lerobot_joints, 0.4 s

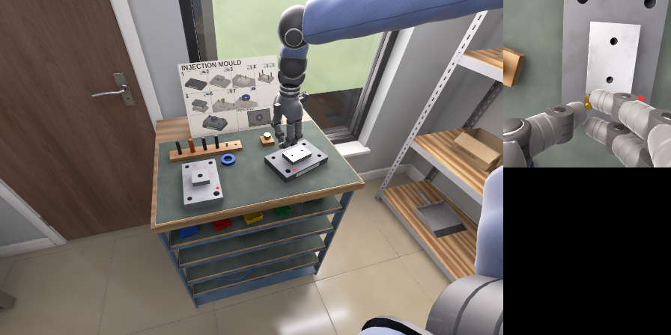R joints 123 47 -128 110 -70 16 -47, 728 -342 118, 1 0 -100, -97 -26 -1, 0, tips 0 -11 176, 15 12 178, -15 9 177. Torso joints 658. Camera 135 -33 618, 69 -22 -69, -31 -95 0
{"j1.pos": 122.8, "j2.pos": 46.9, "j3.pos": -128.2, "j4.pos": 109.6, "j5.pos": -70.2, "j6.pos": 15.6, "j7.pos": -47.0, "grip.pos": 0, "thumb_x.pos": 0.0, "thumb_y.pos": -10.8, "thumb_z.pos": 176.2, "index_x.pos": 15.2, "index_y.pos": 11.8, "index_z.pos": 177.9, "middle_x.pos": -15.2, "middle_y.pos": 8.7, "middle_z.pos": 177.4, "t1.pos": 657.6}

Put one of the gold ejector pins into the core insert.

{"j1.pos": 123.0, "j2.pos": 49.6, "j3.pos": -129.5, "j4.pos": 111.7, "j5.pos": -70.4, "j6.pos": 14.1, "j7.pos": -47.8, "grip.pos": 0, "thumb_x.pos": 0.0, "thumb_y.pos": -9.2, "thumb_z.pos": 175.5, "index_x.pos": 15.2, "index_y.pos": 8.5, "index_z.pos": 176.6, "middle_x.pos": -15.2, "middle_y.pos": 8.6, "middle_z.pos": 177.4, "t1.pos": 657.6}
